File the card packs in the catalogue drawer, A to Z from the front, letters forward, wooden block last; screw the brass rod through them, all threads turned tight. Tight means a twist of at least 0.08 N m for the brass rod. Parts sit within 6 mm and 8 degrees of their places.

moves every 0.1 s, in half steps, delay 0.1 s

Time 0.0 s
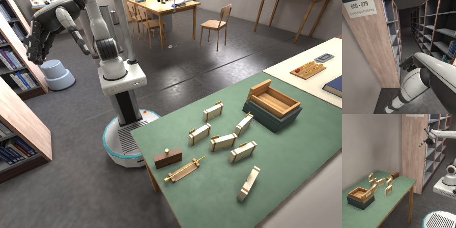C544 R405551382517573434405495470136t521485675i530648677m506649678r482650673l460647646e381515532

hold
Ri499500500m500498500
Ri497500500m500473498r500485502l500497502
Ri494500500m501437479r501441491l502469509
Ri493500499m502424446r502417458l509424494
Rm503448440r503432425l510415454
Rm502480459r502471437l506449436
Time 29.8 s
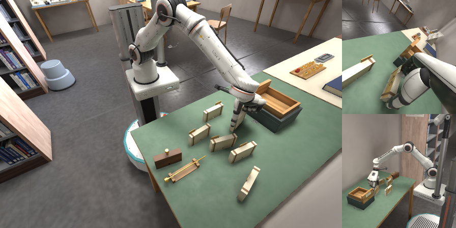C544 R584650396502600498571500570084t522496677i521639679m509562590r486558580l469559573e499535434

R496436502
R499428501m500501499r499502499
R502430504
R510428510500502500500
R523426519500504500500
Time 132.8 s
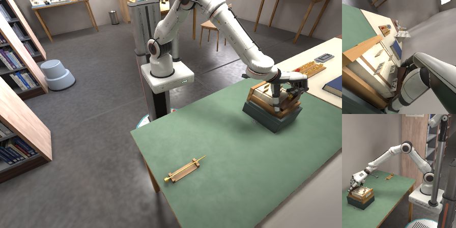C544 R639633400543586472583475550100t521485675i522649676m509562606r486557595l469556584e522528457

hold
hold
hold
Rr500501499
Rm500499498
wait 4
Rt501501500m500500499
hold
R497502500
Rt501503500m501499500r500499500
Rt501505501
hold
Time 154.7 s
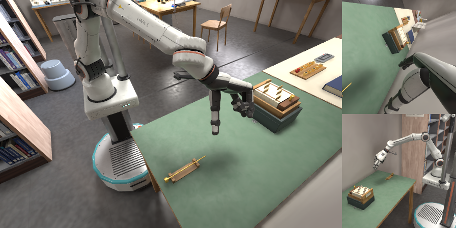C544 R545607344522585452584509554136t521484675i534649677m509649678r486557594l470555585e425521411

B507447500
B507453499
B506459499
B505466500
B503474500
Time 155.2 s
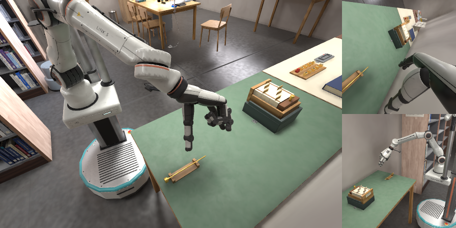C544 R525607331522585453584509554136t521484675i534649677m509649678r486557594l470555585e407521399

B502481500
B502489500
hold
hold
hold
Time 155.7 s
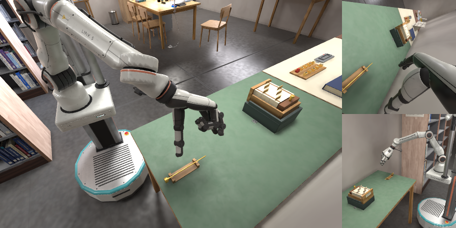C544 R520607328522585453584509554136t521484675i534649677m509649678r486557594l470555585e399521395

hold
hold
hold
hold
R489504498501490499500t500504501i500494501m500495500
R479512497500480497500t500509501i500488501m500490500
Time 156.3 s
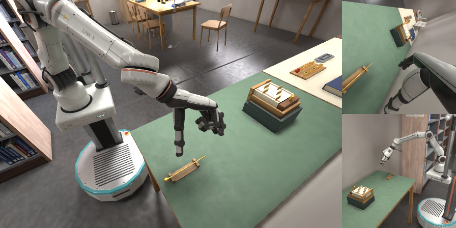C544 R520607328521585452584509554136t521484675i534649677m509649678r486557594l470555585e399521395

R471520493501472496500t500512501i500487500m500487500
R470522491503466494500t500513500i500489499m500487500
R468526490503462494500t500512500i500488500m500487500
R468526490503462494500t500513500i500486500m500488500
R467526488503464494500t500513500i500486500m500488500
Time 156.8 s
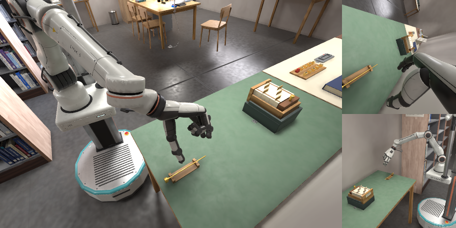C544 R514612326537584461566506575107t522502676i533629678m509631678r486557594l470555585e398522389

R467526488503464494500t500512500i500487500m500488500
R468526490503462494500t500511500i500488500m500488500
R470526488501462496500t500510500i500488500m500488500
R468528487503464497500t500510500i500488500m500488500
R468528487503464497500t500509500i500489500m500488500
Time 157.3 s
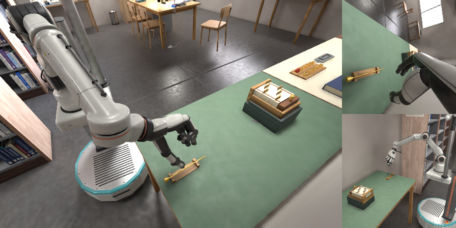C544 R507619324553582477537502593067t522521677i533607678m509611678r486557594l470555585e399529379

R470526488501464496500t500509500i500496500m500490500
R470526488503462494500t500510500i500497500m500495500
R471528490504464496500t500499500i500499500m501500500
R470530488503464497500t500504499i500495499m500497499r500500498l500500499
R471528490501464496500t500503500i500499500m500498500r499500500l500500501
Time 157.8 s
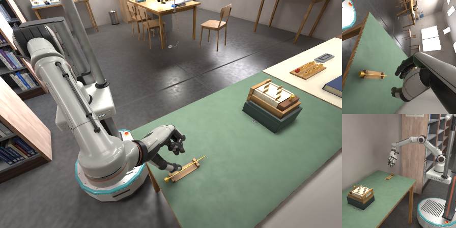C544 R500627322561579499503499600043t522533677i533597678m509598678r486557594l470555585e403542367

R471528490501462496500t500506499i500499500r500500499l500500499
R471528487501462496500t500500501i500502501r500500501l500500501
R473528488501462496500t500501500i500500501m500499500l501500500
R474526490501466496500t500507499i500497499m500496499r500501498l501501498
R476526491501468496500t500501500i500500499m500501500r500501500l501500500
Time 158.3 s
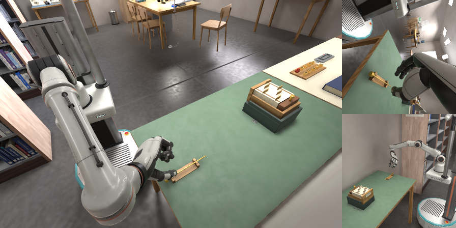C544 R493634320562576521468499595039t522536677i534596678m509596678r486557594l470555585e408559358

R481518494500476497500i500501500r500500501l500500501
R487514496500484500500m500502501
R493508499500490500500
R494506500500494500500
R496502502
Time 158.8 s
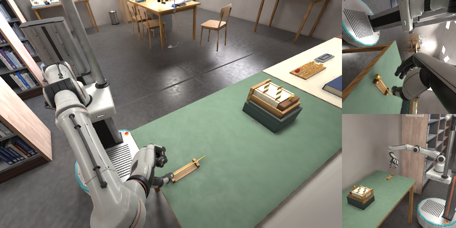C544 R489638319558574534450500586038t521537677i534596678m509596678r486557594l470556585e411576353

hold
hold
hold
hold
R493510502503500494500
R489522500502500489500
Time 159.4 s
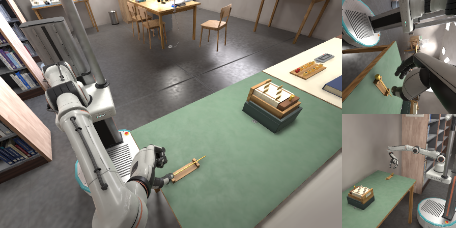C544 R489639319558574535449500586038t521537677i534596678m509596678r486557594l470556585e411578353

R484540499505500480500
R483552498508500474500
R479564497509500473500
R479566497507500471500
R483554498506500476500
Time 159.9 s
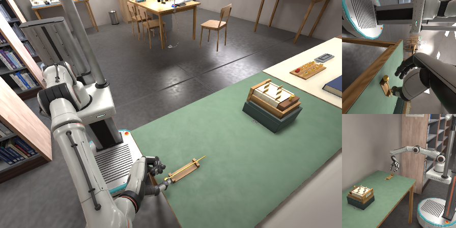C544 R486652318571558540449505586038t521537677i534596678m509596678r486557594l470556585e407578350

R487540499505500480500
R493522499502500489500
R494512500501500496500
hold
hold
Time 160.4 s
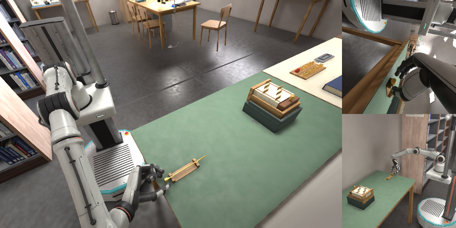C544 R484660318578546542449508586038t521537677i534596678m509596678r486557594l470556585e404584347

hold
R503510503
R507520504t500503500i500497500m500497500
R507520504t500505500i500495500m500495500
R504510504499500499500t500505500i500495500m500495500
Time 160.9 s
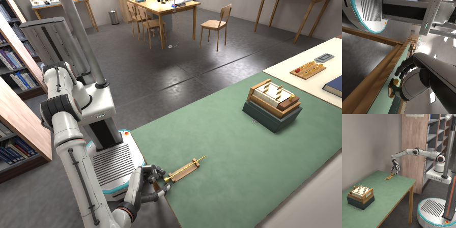C544 R485663318578547542449508586034t522539677i534594678m509594678r486557594l470556585e405587347

R500504503t500505500i500495500m500495500
Rt500504500i500495500m500495500
R497498500500500500500t500504500i500495500m500495500
Rt500504500i500495500m500494500
Rt499504500i500495500m500494500
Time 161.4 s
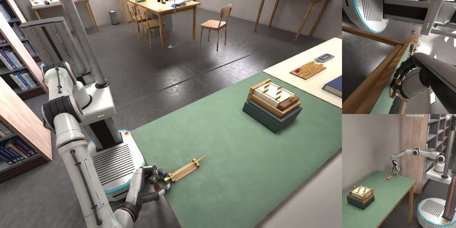C544 R486664318578547542449509585019t522546677i534586678m509586678r486557594l470556585e405588347

Rt499500500i500495500m500500499
Ri500494500
Ri500494500
Rt500502500i500499500m500499500
R499498501t502514496i499495497m500494498r500500498l500500498
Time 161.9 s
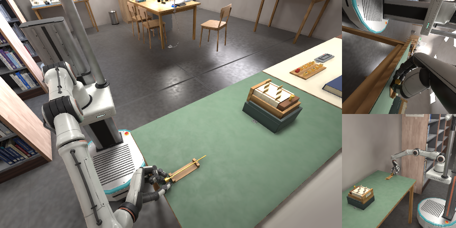C544 R486664318578547542449509585016t521545677i534579679m509585678r486557594l470556585e405588347

R499496501t503526492i498490496m499489496r500500496l501500496
R499480501t503525492i497489496r500500496
R496462502t502521493r500500496l501501496
R486444501500504500500t502521492i497489495m500489495r500500496l501501496
R472436501500508500500t502519493m500489495r500500496
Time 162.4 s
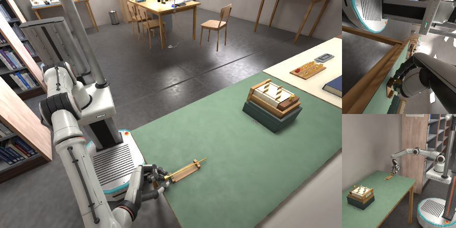C544 R485659318578547541449509586010t522550676i533579678m508585678r486557589l470556580e405585347

R452452502500516497500t502521493m500488495r500501496l500501497
R436480504500522497500t502524492i498488495m500487494r500501496l500501497
R425492504501524499500t502527491i497486495m499485494r500501496l500501497
R412492503500528500500t502528490m499485493r499501496l500501497
R404494504500530500500
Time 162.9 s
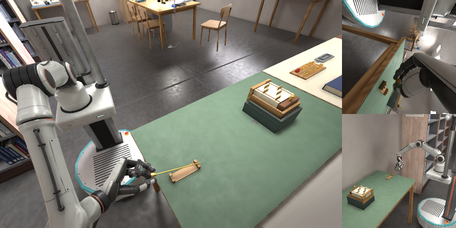C544 R469651318586545522470510595010t522551676i533578678m508585678r486558582l470558574e391555351

R397494505500534500500m500484492r499502498l500501498
R395494504500534500500
R400492505499534499500
R400494505501534499500i497486494r500502499
R401494504501534499500
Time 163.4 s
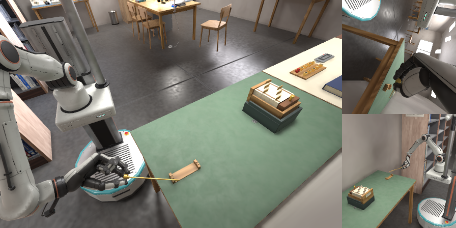C544 R444650317590543494501511599010t522550676i533578678m509585678r486560580l469559572e375539356

R402494502500534500500
R403494505500536500500
R403494505500536500500
R405496505500534500500
R407496503499534499500
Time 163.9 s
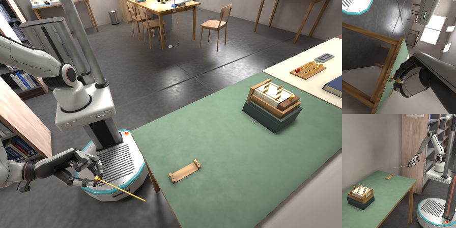C544 R416649316583542464535511593009t522550676i534578677m509584678r486561579l469559572e358529364

R407494503499536499500
R402494502501538499500
R405494502501536499500
R407496501499536499500
R409496500499536499500
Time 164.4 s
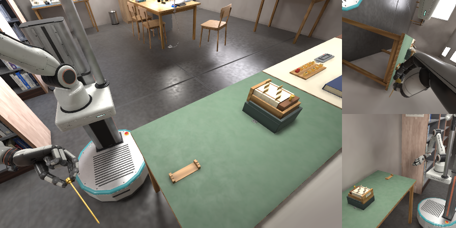C544 R390647315567540438564510576009t522550676i534578677m509584678r486561579l469559572e344523374

R409496500500536500500
R421496500500532500500
R435496500500528500500
R457496499500518500500
R477498498500510500500
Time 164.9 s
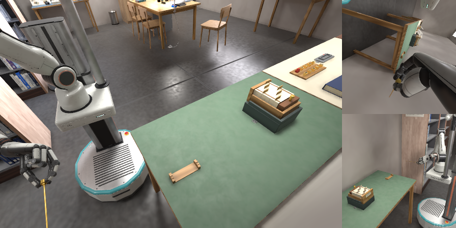C544 R366647315546538420584509553009t522550676i534578677m509584678r486561579l469559572e333520383

R491498497
hold
hold
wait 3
R503500500
Rt501527490i497487495m499483492
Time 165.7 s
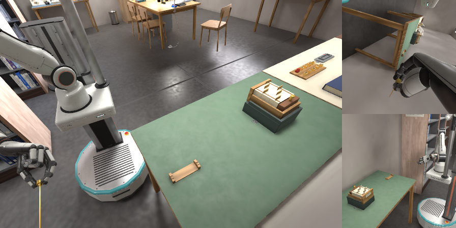C544 R365646314545539419585509552009t522550676i534578677m509584678r486561579l469559572e333520383

R501500501
hold
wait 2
B499502500
B498505500
B497510500
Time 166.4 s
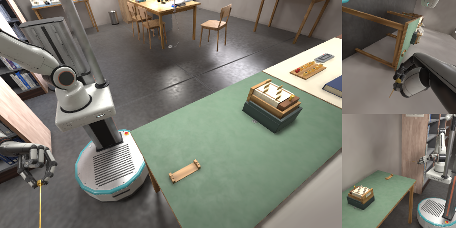C544 R366647314545539419585509552009t522550676i534578678m509584678r486561579l469559572e333520383

B496514500
B495518500
B494522500
B492526500
B491530500
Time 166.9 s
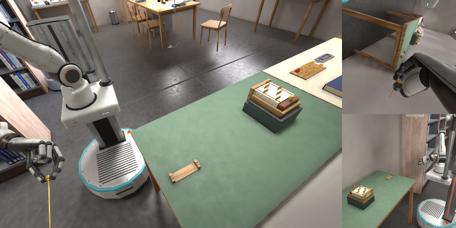C544 R372647320545539419585509552009t522550676i534578678m509584678r486561579l469559572e340520389

B490534500
B489538500
B488540500
B487545500
B486549500
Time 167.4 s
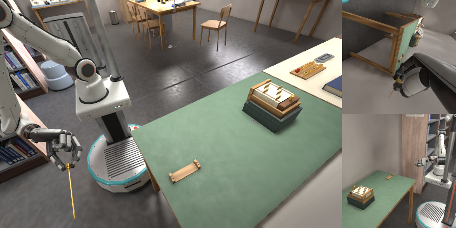C544 R387647333545539419585509552009t522550676i534578678m509584678r486561579l469559572e355520401

B486551500
B485554500
B483556499
Rt500526490m499482491 B482559499
B482562500
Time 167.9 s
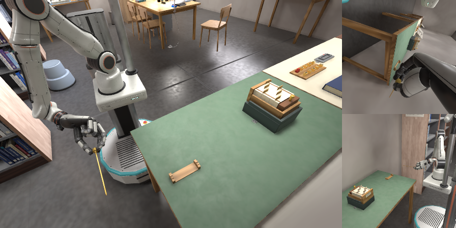C544 R412647353545539419585509552009t522550676i534578678m509584678r486561579l469559572e383520425

B482563500
B481565500
B480567500
B480568500
B480570500
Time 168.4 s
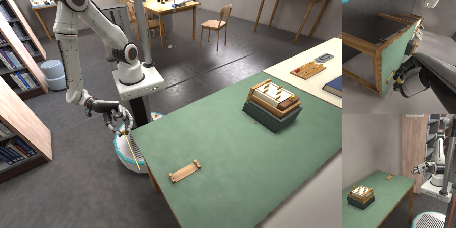C544 R438647375545539419585509552009t521550676i534578678m508584678r486561579l469559572e406520444

B480571500
B479571500
B478573500
B479571500
B479573500
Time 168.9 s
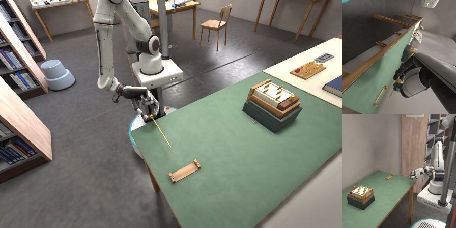C544 R469647401545539419585509552009t521550676i534578678m508584678r486561579l469559572e437520469

B479573500
B479573499
B479572499
B480570500
B480569500
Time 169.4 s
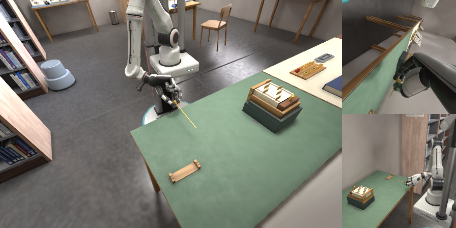C544 R501647427545539419585509551009t521550676i534578678m508584678r486561579l469559572e469520495

B480568500
B480566500
B481563500
B482561500
B483559500
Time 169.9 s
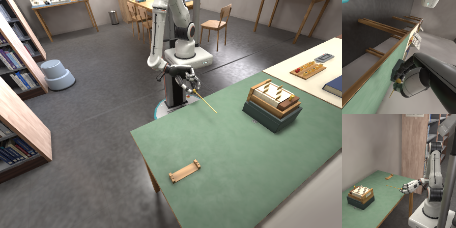C544 R530647451545539419585509551009t521550676i534578678m508584678r486561579l469559572e498520520

B484557500
B484554500
B485550500
B486548500
Rm500481490 B487546500
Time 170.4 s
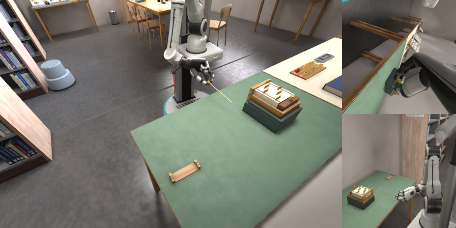C544 R556647473545539419585509551009t521550676i534578678m508584678r486561579l469559572e527520543

B488542500
B489537500
B490533500
B491531499
B492527500
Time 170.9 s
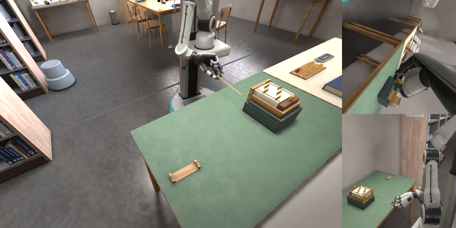C544 R572647485544539419585509551010t521550676i534577677m510584677r486561579l469559572e540520554

B493523500
B495518500
B496515500
B497510500
B498506500
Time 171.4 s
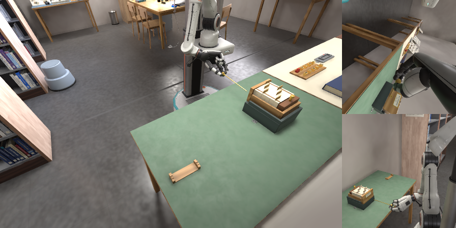C544 R582647493545539419585509551010t521550676i534577677m510584677r486561579l469559572e549520562

hold
hold
hold
hold
R504510496
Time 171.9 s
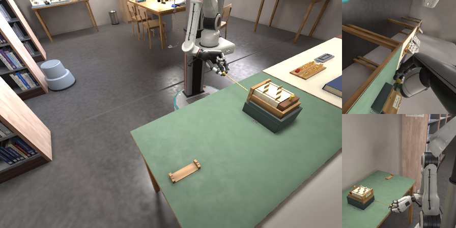C544 R583647494545539419585509551010t521550676i534577677m510584677r486561579l469559572e551520563

R508524488
R512536481
R515542481500498500500
R515542481
R511536483i497489496
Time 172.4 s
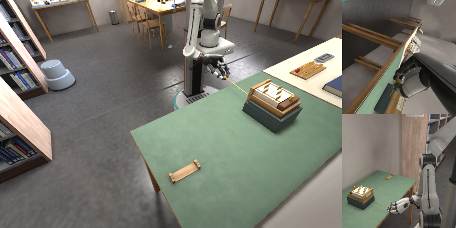C544 R585654490545538420585509552010t521550676i534577677m510584677r486561579l469559572e549526555

R507524490
R504512496
hold
hold
hold
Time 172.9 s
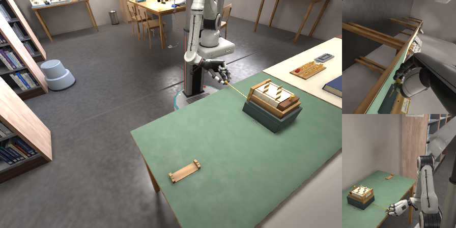C544 R587660487545538420585509552010t521550676i533577678m510584677r486561579l469559572e547530550

hold
R500484497497496497500
R500468494493494496500
R498458490491496495500
R500460492490496493500
R503470491493496493500
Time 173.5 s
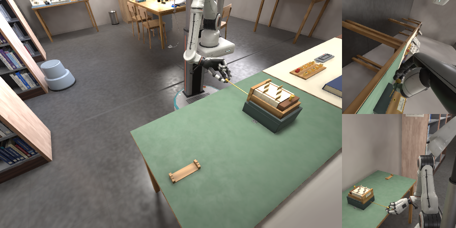C544 R587654486548535420584509554010t521550676i533577678m510584677r486561579l469559572e548529552

R505484494496498496500
R508492491
R510496493
R510498493
R508498494
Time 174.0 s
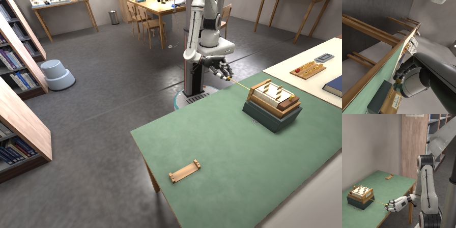C544 R589650483551530419583508555010t521550676i533577678m510584677r486561579l469559572e549528552

R507500493t502526490m498480489
R507500493
hold
hold
hold
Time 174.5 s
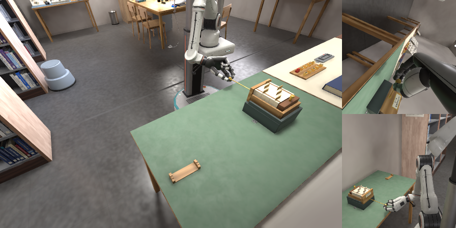C544 R590650481551530419583508555009t522550676i533577678m509584677r486561579l469559572e550528551

hold
R505498491492498512500
R513498480484498523500
R522498471481500529500
R524498468483500530500
R527496465483500530500
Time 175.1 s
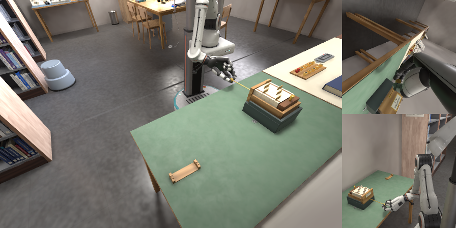C544 R593650477547529417580525554009t522550676i533577678m509584677r486561579l469559572e555525553

R527496462483500530500
R528498461483500530500t500526491
R530498459481500529500
R530498459481502529500
R530496459483500530500
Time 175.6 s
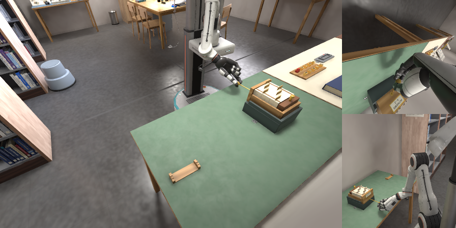C544 R600650464538526411567558546009t522550676i533577678m509584677r486561579l469559572e568520556

R530498462483500530500
R528498461483500530500
R530498459483500530500
R528500458484500529500
R528502458483500528500
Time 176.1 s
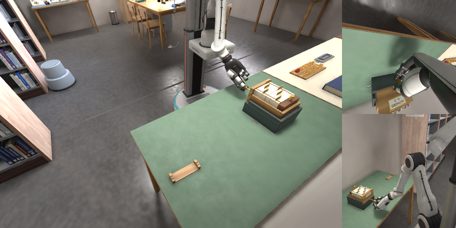C544 R607649454532521408550579535009t521550676i533577678m509583677r486561579l469559572e576519557

R528502461481500529500
R524502468483500530500
R518502478484502529500
R514504485484502529500
R511504488485500527500
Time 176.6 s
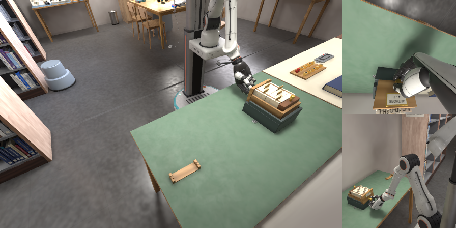C544 R613649444528512405526594520009t521549676i533577678m509583677r486561579l469559572e584521555

R510504490491500519500
R508504491
R507504490t499528490i498491497m499484492
hold
hold
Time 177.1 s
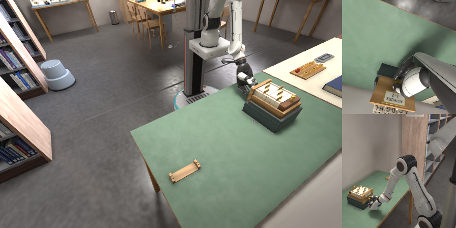C544 R615649441526508404513598512009t522548677i533576677m508581676r486561579l469559572e588522553

hold
R503502497508500488500
R506500497515500475500
R506498497519500471500
R503498497519498471500t498529490i498492496m500485492
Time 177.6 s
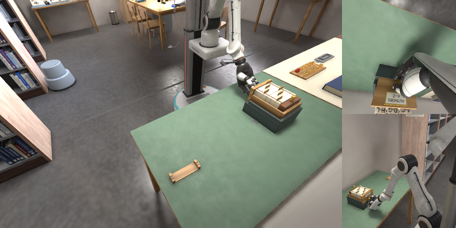C544 R615649441526512404525595519009t522548677i533576678m508581676r486561579l469559572e586522553

R503498497519498471500
R503498497519498468500
R503498497520498467500
R503500497520498467500
R501500501516498474500
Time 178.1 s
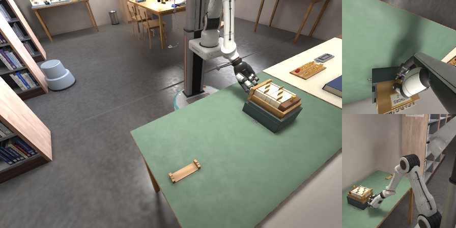C544 R615649441531521407550579535009t522548676i533576677m509582676r486561579l469559572e581523552

R500500506
R499500507
Rt497529489
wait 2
R502502504t498515495i499495498m500492496
R504502501t501500500i500499500m500499500
Rt500499500i500501500m500501500
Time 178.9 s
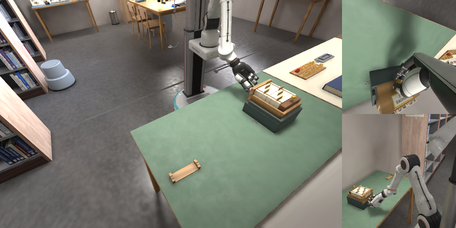C544 R615649442533523408556573538010t522548676i533576677m509582676r486561579l469559572e578524550

Rt500499500i500502500m500502500
Rt499500500i500503500m500503500
Rt500499499i500503500m500503500
Rt499494499i500513500m500509501r500498505l501498505
Rt499492499i500514500m500509501l500498505
